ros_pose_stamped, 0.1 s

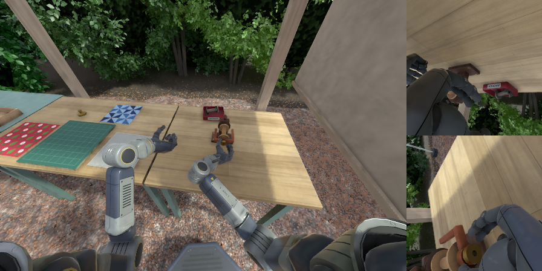R 554 -134 127, 98 -19 0, -14 -75 -64, 44, tips 14 18 124, 23 76 125, 7 76 125, -10 40 66, -22 39 60. L 549 129 224, 98 -19 0, 10 53 84, 40, tips 15 -19 125, 23 -74 126, 6 -74 125, -10 -40 66, -21 -39 59. Base. Camera 114 -4 637, 70 -4 -71, -5 -100 0
right_pose: {position: {x: 0.5543, y: -0.1345, z: 0.1269}, orientation: {x: -0.639, y: 0.302, z: -0.685, w: 0.177}}
right_gripper: {position: 0.0437}
right_thumb: {thumb_x: 0.0145, thumb_y: 0.0176, thumb_z: 0.1239}
right_index: {index_x: 0.0234, index_y: 0.0762, index_z: 0.1254}
right_middle: {middle_x: 0.0065, middle_y: 0.0765, middle_z: 0.1253}
right_ring: {ring_x: -0.0101, ring_y: 0.0398, ring_z: 0.0658}
right_little: {little_x: -0.0218, little_y: 0.0387, little_z: 0.0596}
left_pose: {position: {x: 0.5487, y: 0.1285, z: 0.2240}, orientation: {x: 0.395, y: 0.586, z: 0.278, w: 0.650}}
left_gripper: {position: 0.0401}
left_thumb: {thumb_x: 0.0152, thumb_y: -0.0191, thumb_z: 0.1247}
left_index: {index_x: 0.0235, index_y: -0.0742, index_z: 0.1255}
left_middle: {middle_x: 0.0060, middle_y: -0.0742, middle_z: 0.1252}
left_ring: {ring_x: -0.0102, ring_y: -0.0402, ring_z: 0.0659}
left_little: {little_x: -0.0213, little_y: -0.0393, little_z: 0.0592}
base: {forward: 0.0000, left: 0.0000, turn_left: 0.000}

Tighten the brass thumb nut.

right_pose: {position: {x: 0.5557, y: -0.1279, z: 0.1252}, orientation: {x: -0.648, y: 0.286, z: -0.688, w: 0.158}}
right_gripper: {position: 0.0434}
right_thumb: {thumb_x: 0.0146, thumb_y: 0.0175, thumb_z: 0.1239}
right_middle: {middle_x: 0.0064, middle_y: 0.0759, middle_z: 0.1252}
right_ring: {ring_x: -0.0102, ring_y: 0.0398, ring_z: 0.0657}
right_little: {little_x: -0.0215, little_y: 0.0386, little_z: 0.0597}
left_pose: {position: {x: 0.5486, y: 0.1284, z: 0.2241}, orientation: {x: 0.395, y: 0.586, z: 0.278, w: 0.650}}
left_gripper: {position: 0.0404}
left_thumb: {thumb_x: 0.0154, thumb_y: -0.0192, thumb_z: 0.1247}
left_index: {index_x: 0.0234, index_y: -0.0733, index_z: 0.1257}
left_middle: {middle_x: 0.0060, middle_y: -0.0746, middle_z: 0.1252}
left_ring: {ring_x: -0.0102, ring_y: -0.0402, ring_z: 0.0657}
left_little: {little_x: -0.0216, little_y: -0.0393, little_z: 0.0586}
